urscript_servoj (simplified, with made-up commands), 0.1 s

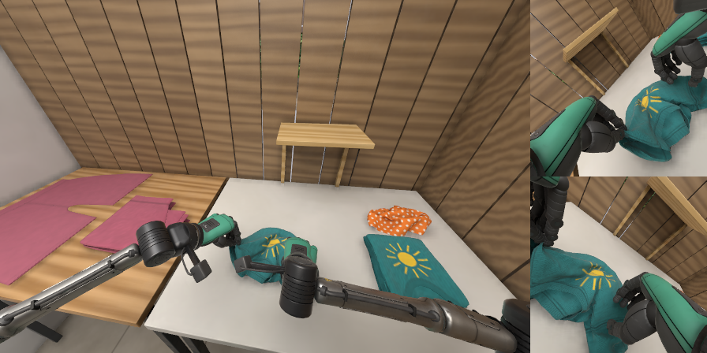R joints 58 29 -82 124 10 -99 88, 416 -7 881, 17 0 -99, 98 -10 16, 29, tips 15 25 124, 21 69 125, 4 68 125, -12 69 122, -28 70 109. L joints 7 61 -20 133 38 -45 23, 442 159 909, 26 -15 -95, -82 48 -30, 0, tips 15 -50 122, 21 -57 127, 2 -49 126, -12 -47 122, -27 -49 109. Torso joints 267. Base. Camera 136 14 1342, 83 13 -54, 15 -99 -2
right: servoj([1.0166, 0.5123, -1.4353, 2.1625, 0.1664, -1.7245, 1.5440])
right: rq_move(179)
right: set_thumb([0.015, 0.025, 0.124])
right: set_index([0.021, 0.069, 0.125])
right: set_middle([0.004, 0.068, 0.125])
right: set_ring([-0.012, 0.069, 0.122])
right: set_little([-0.028, 0.070, 0.109])
left: servoj([0.1223, 1.0684, -0.3481, 2.3274, 0.6640, -0.7929, 0.4009])
left: rq_move(255)
left: set_thumb([0.015, -0.050, 0.122])
left: set_index([0.021, -0.057, 0.127])
left: set_middle([0.002, -0.049, 0.126])
left: set_ring([-0.012, -0.047, 0.122])
left: set_little([-0.027, -0.049, 0.109])
set_torso([0.267])
set_base([0.000, 0.000, 0.0000])

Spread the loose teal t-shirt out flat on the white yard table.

right: servoj([0.9834, 0.4381, -1.4282, 2.0903, 0.1526, -1.7984, 1.6085])
right: rq_move(178)
left: set_thumb([0.020, -0.080, 0.103])
left: set_index([0.019, -0.030, 0.115])
left: set_middle([0.005, -0.038, 0.120])
